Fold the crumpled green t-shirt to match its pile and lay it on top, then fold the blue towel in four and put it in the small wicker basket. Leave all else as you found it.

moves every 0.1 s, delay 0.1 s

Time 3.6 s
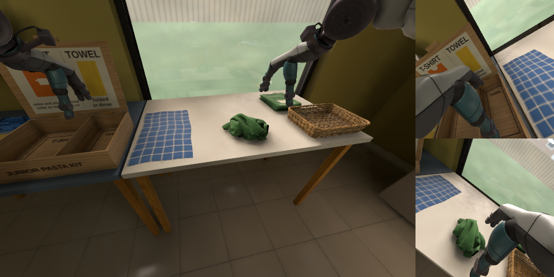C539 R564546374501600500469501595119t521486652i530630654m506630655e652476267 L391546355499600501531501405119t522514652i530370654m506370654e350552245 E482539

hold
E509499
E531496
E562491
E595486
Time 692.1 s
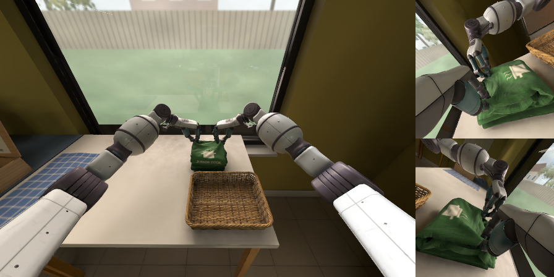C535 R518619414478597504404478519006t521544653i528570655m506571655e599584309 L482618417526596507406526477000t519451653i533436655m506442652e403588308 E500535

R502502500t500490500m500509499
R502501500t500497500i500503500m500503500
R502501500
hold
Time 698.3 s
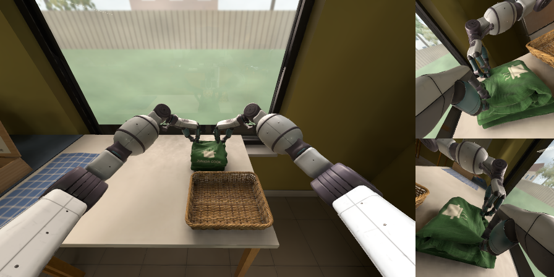C535 R518619415477597505405477521000t520544654i525564655m506564655e599585309 L482618417526596507406526477000t519451653i533436655m506442652e403588308 E500535

R500498501
hold
hold
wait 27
R500500502 L500500502
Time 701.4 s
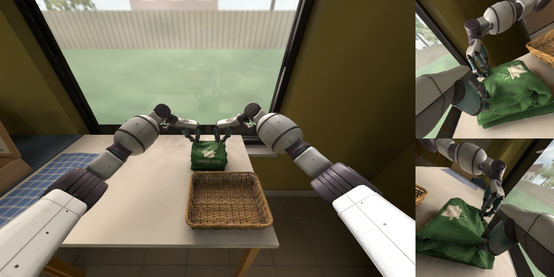C535 R518619416477597505405476521000t520544654i525564655m506564655e598585309 L482618417526596507406526477000t519451653i533436655m506442652e403588308 E500535

R500500504500500501500 L500501505
R499501506 L500501508
R499502507500501501500 L500502510
R499501508 L501501511500499501500
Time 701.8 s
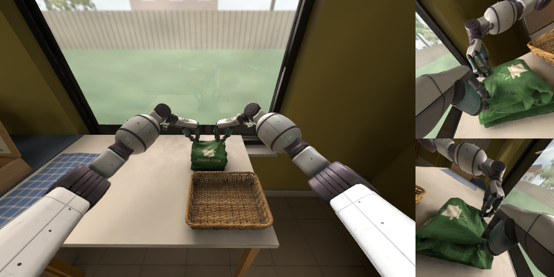C535 R518619418475597505406475521000t520544654i525564655m506564655e596584310 L482618420526596506406526477000t519451653i533436655m506442652e406587310 E500535

R500500508 L500501511
R500500507501501500500 L500500509
R500500505e499496502 L500500506
R500500503 L501500503
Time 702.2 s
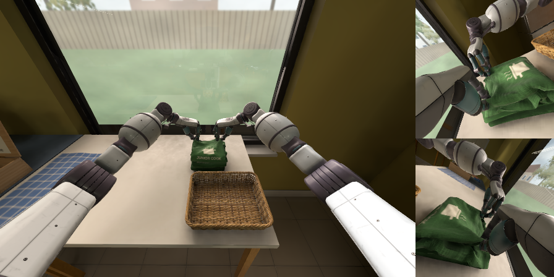C535 R518619421475597506406475522000t520544654i525564655m506564655e594583312 L482619424525597507406526476000t519451653i533436655m506442652e410584313 E500535

L500500501
hold
hold
hold
hold
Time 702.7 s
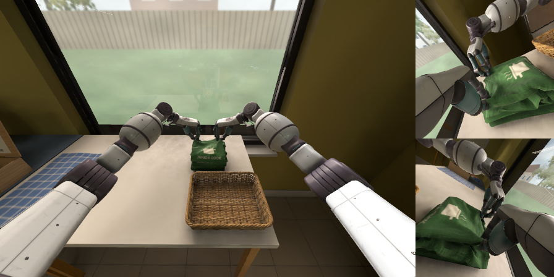C535 R518619421475597506406475522000t520544654i525564655m506564655e594583312 L482619424525597507406526476000t519451653i533436655m506442652e410584313 E500535

hold
R500503501 L499504502
R501506502 L499507504
R501508503 L500509505
R501508504 L500509506
R501507504 L500508505
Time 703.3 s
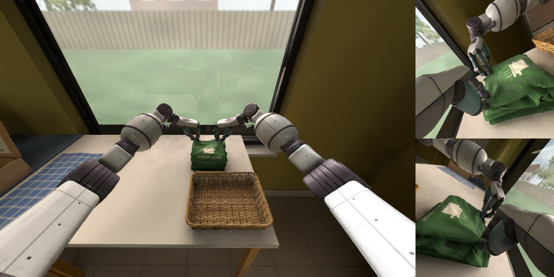C535 R518622422475597506406474522000t520544654i525564655m506564655e592583312 L482622426525597507406526476000t519451653i533436655m506442652e413584314 E500535

R501506503 L499507505
R501504501 L499505503
hold
R500500500 L500500500
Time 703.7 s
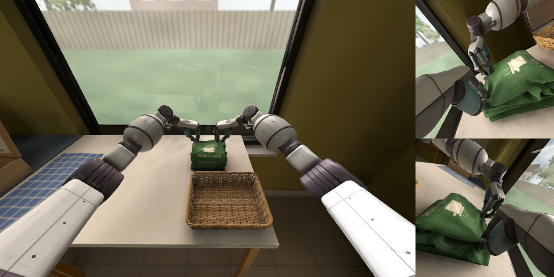C535 R518624423475597506406474522000t520544654i525564655m506564655e591584312 L481624428525597507406526476000t519451653i533436655m506442652e415584314 E500535

hold
hold
L499500500m500504498
R501500501t504522492i504487495m500497496 L498500501t504483493i496512495m500497500
R502500500t502505497i503503499m500509499 L498500501t502501499i497496499m500486502
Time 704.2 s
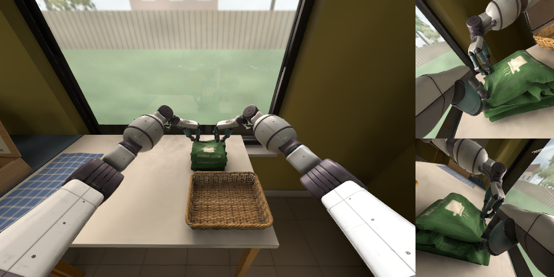C535 R518624423475597506406474522000t520544654i525564655m506564655e592584312 L481624428525597507406526476000t519451653i533436655m506442652e415584314 E500535

R502500500t501492499i503509499m500510498 L498500500t502514500i499485499m499481502
R502500500t500489500i501516500m501514500 Lt503517501i499484499m500484502
R502499500t500487500i501517499m500512500 L498500500t503516501i499484499m500488501
R502499500t500494500i501510500m500508501 Lt501506500i499493500
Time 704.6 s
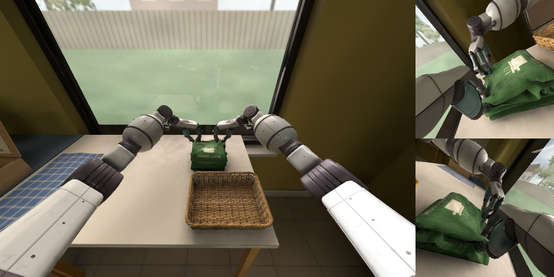C535 R519624423475597506406474522014t521539653i529573655m506574653e592584312 L480624428525597507406526476016t521461653i531424655m505425654e414584314 E500535

Rt500499500i500502500m500503501 L498499500t500500499i500499500
R501500500 Lt500498500
Ri500498500
Rm500499500
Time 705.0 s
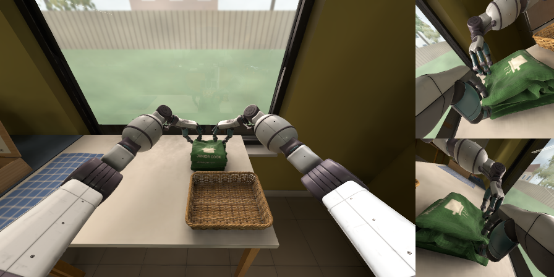C535 R520624423475597506406475522027t521534653i530582655m506582655e592584312 L480624428525597507406526476027t522466653i530418654m506419655e414584314 E500535

hold
R500499500
R501494501500500501500 L500495501500500499500
R501488502 L499488501
R502482501500500502500 L498481500500500498500
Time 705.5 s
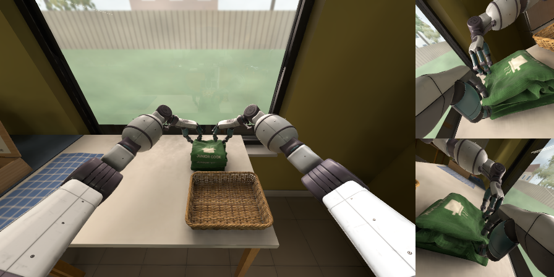C535 R520623423475597506406474522026t521535653i530581655m506581655e592583312 L480623428525597507406526476027t522466653i530418654m506419655e414584314 E500535

R502478498500500503500 L498478497501500497500
R502478492501499503500 L500477491501500497500e483500495
R501479486501499504500e519501492 L501479484501501496500
R501483482501499504500 L501482479501501496500
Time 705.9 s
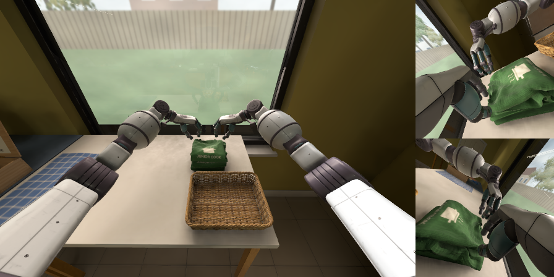C535 R520613421471595507407470521026t521535653i530581655m506581655e597582311 L480613425529595508408530477027t522466653i530418654m506419655e407583312 E500535

R501488480501499504500 L502488476500501496500
R500494480500498504500 L502493476500502496500
R501497480500498504500 L502496477501502495500
R501498479500498504500 L502499475500502496500
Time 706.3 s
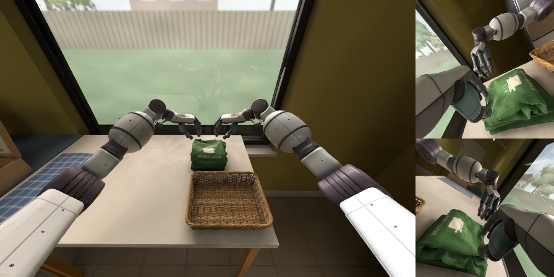C535 R520608413466594508408465519026t521535653i530581655m506581655e605586305 L481608415534594509409535479027t522466653i530418654m506419655e399589306 E500535

R500499478500498504500 L502500474500502496500
R500498482500498503500 L502498478500502497500
R500500487500499502500 L501500484500501498500
R500500493500499502500 L501500492500501498500
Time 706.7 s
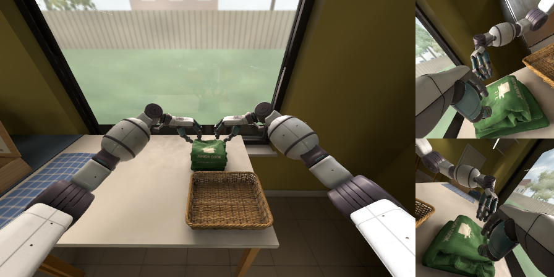C535 R520607405461592508410460517026t521535653i530581655m506581655e610590300 L482607405539592509410540481027t522466653i530418654m506419655e393595300 E500535

hold
hold
R500500501
R501499500
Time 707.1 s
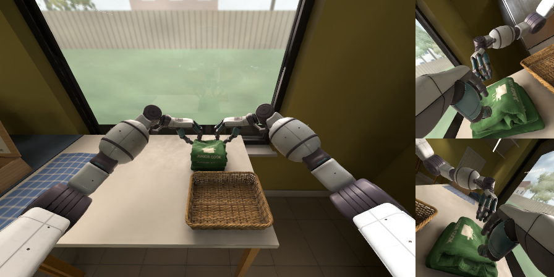C535 R520607404460591507410459516026t521535653i530581655m506581655e610591299 L482607404540591509411541482027t522466653i530418654m506419655e393595299 E500535

R507494496500502499500 L500499499500501500500
R514489492500505499500e520494490 L500497498500502499500
R522482487499507499500e530492483 L500495496500503499500
R528479481499509499500 L500495495500503498500
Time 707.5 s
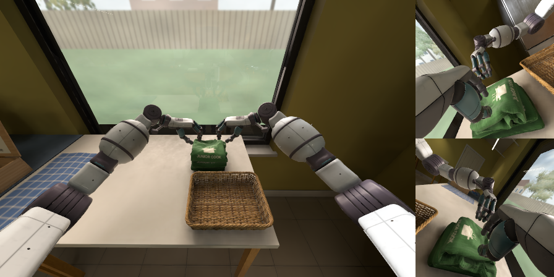C535 R524604401461592509411460521026t521535653i530581655m506581655e618589295 L482607403541591508411542484027t522466653i530418654m506419655e394595299 E500535

R529479477499510498500 L500496495500504498500
R527480476499510498500 L500497496500504498500
R525483474499509499500 L501499496500504499500
R524485471499509500500 L501501496500504499500e500498501
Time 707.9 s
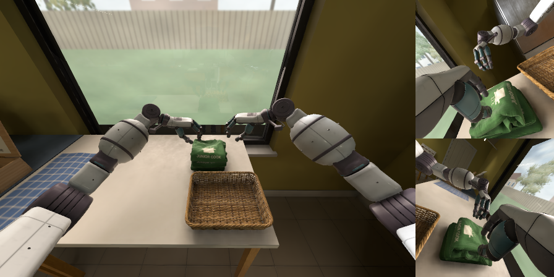C535 R535596393466593513413463533026t521535653i530581655m506581655e630586287 L482605402544590506411544488027t522466653i530418654m506419655e394595300 E500535

R523485468499509499500 L502500497500504499500
R522486466499509499500e534484465 L503499497500504499500
R520488464499508499500e533482464 L504500497500504499500
R518490463499508499500 L504500498500503499500
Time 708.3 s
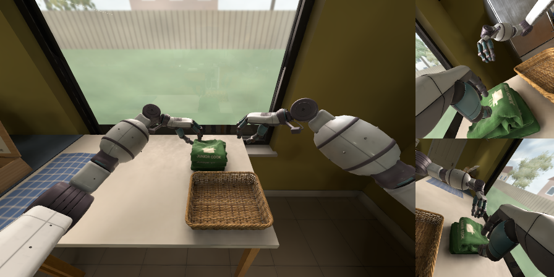C535 R546590380469594517418465545026t521535653i530581655m506581655e645581272 L483605400545589503411545494027t522466653i530418654m506419655e395595300 E500535

R514493469499507500500 L503501499500503499500
R510496477500505500500 L502500499500502499500
R505499488
hold
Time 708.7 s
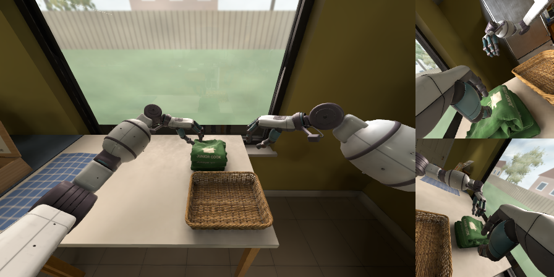C535 R552586367472594520423466554026t521535653i530581655m506581655e656574259 L484605399547588502412547497027t522466653i530418654m506419655e396595301 E500535

hold
R499500501499500500500
hold
hold
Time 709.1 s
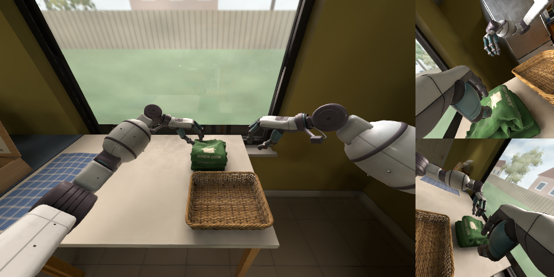C535 R552586366472594520423466554026t521535653i530581655m506581655e656574257 L484605399547588502412547497027t522466653i530418654m506419655e396595301 E500535

hold
Lt518493500i500486502m500494502
Lt547472491i502453497m499465506
Lt561449472i505425481m500425495
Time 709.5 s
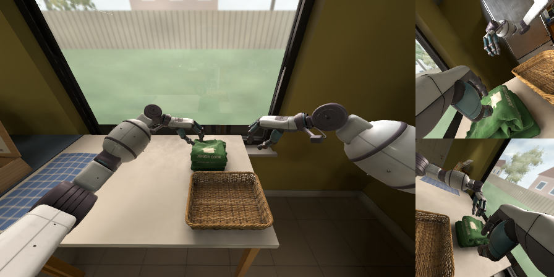C535 R552586366472594520423466555026t521535653i530581655m506581655e656574258 L484605399547588502412547497029t531463654i530411656m506415656e396595301 E500535

Lt546432453i507424466m501411477
Lt506430445i505456475m501428465
Lt487452460i502482486
Lt486477481i501491491m500486487
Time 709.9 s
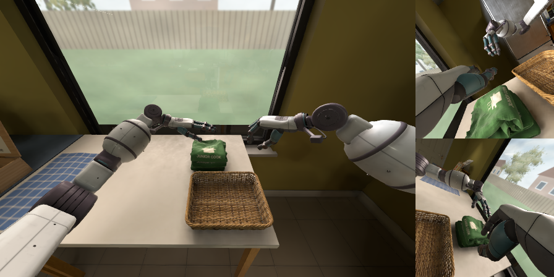C535 R552586366472594520423466554026t521535653i530581655m506581655e656574258 L484605399547588502412547497041t585386602i537331627m506318634e396595301 E500535

Lt493492493m500496496
L501501500t497498500
L506508498
L512517497
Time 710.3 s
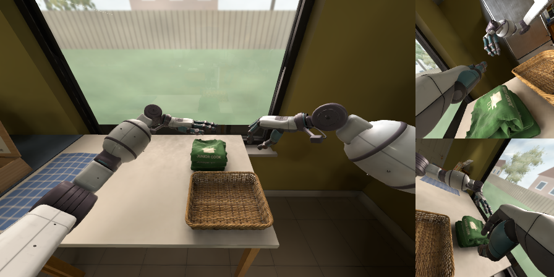C535 R552586366472594520423466554026t521535653i530581655m506581655e656574258 L485605399547588502412547497034t574372591i537323620m506311626e397595301 E500535

L519528495
L523534494
L522535494
L517531495e509512496
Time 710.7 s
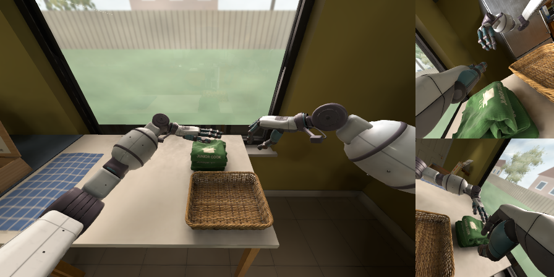C535 R552586366472594520423466555026t521535653i530581655m506581655e656574258 L493618397547588501412547497035t573372592i537323620m506311626e400601299 E500535

L511527497e506509496
L504524498
L501524498
L501521499
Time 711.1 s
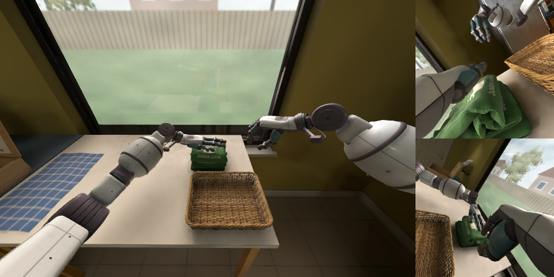C535 R552586366472594520423466554026t521535653i530581655m506581655e656574258 L497631395547588502412547497035t573372592i537323620m506311626e404607297 E500535

L501519499
L501518499
L500516500
L500513500
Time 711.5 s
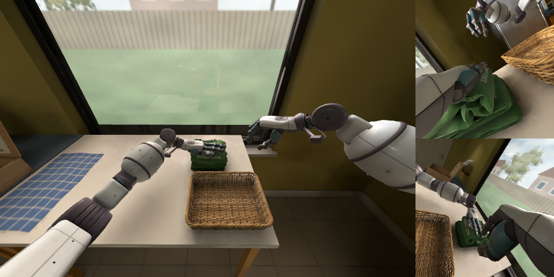C535 R552586366472594520423466554026t521535653i530581655m506581655e656574258 L497638395547588501412547497035t573372592i537323620m506311626e406609296 E500535

L500509500
L500506500
Lt499500500
hold
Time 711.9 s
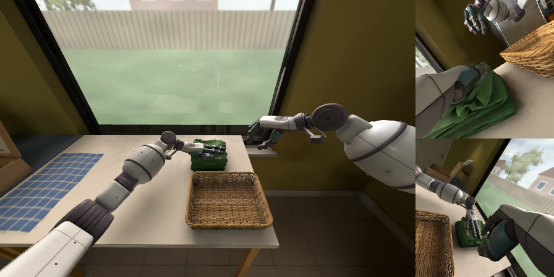C535 R552586366472594520423466554026t521535653i530581655m506581655e656574258 L497641395547588502412547497035t573372592i537323620m506311626e407611295 E500535

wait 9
Lt501500500
hold
hold
hold
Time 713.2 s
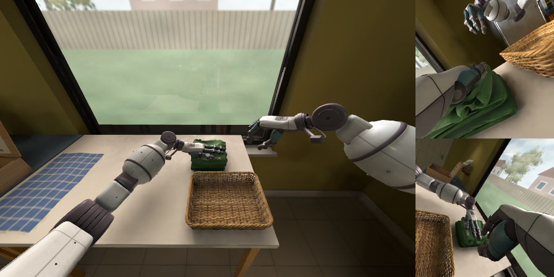C535 R552586366472594520423466554026t521535653i530581655m506581655e656574258 L497641395547588502412547497035t573372592i537323620m506311626e407611295 E500535

hold
L500502499500500501500
L499504499t499500501
L498505498500500502500
L498506497500500503500
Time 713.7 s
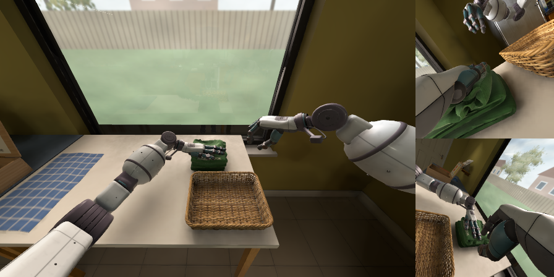C535 R552586366472594520423466554026t521535653i530581655m506581655e656574258 L497642395546589502411546497035t573372592i537323620m506311626e406611295 E500535

L499506497500501503500t501500500
L499506496500501503500t499499500
L499506495500500502500
L499506495t497499500m501500500
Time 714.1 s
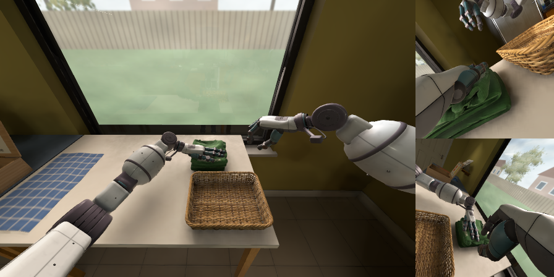C535 R552586366472594520423466554026t521535653i530581655m506581655e656574258 L496644393542591501409542498036t574373592i537323619m506310626e405611294 E500535

R500500500 L500506495500500501500e495500498
L500505496t500500499
hold
Li502502502
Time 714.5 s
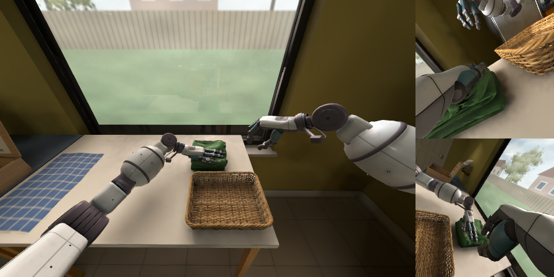C535 R552586366472594520423466554026t521535653i530581655m506581655e656574258 L496645392541591501409541497036t571372592i536321618m506310625e403611294 E500535

Lt501500500i502502503
Li502503503m500501501
Li502503504
Lt500500501
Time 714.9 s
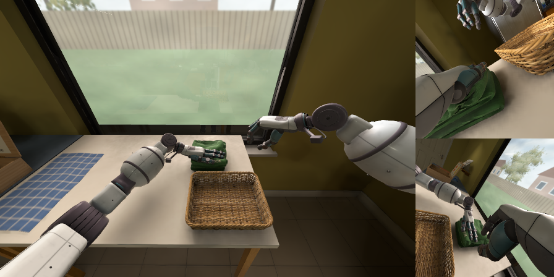C535 R552586366472594520423466554026t521535653i530581655m506581655e656574258 L496646392541591501409541497036t573372591i537321618m506310625e403611294 E500535

Li503503504
Li503504504
hold
hold
Li502504504
